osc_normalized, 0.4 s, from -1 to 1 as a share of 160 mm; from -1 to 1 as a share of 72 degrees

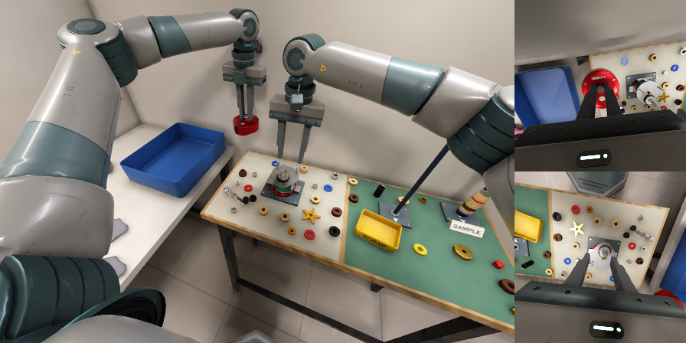R 583 153 963, -1 -1 -100, -7 100 -1, 50. L 694 360 992, 0 0 -100, 8 -100 0, 19. Base. Camera 131 40 1318, 66 32 -68, 44 -90 0

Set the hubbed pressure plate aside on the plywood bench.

[0.003, 0.040, -0.004, 0.000, 0.000, 0.000, 0.22, 0.000, -0.002, 0.001, 0.000, 0.000, 0.000, 1.00, 0.000, 0.000, 0.000]
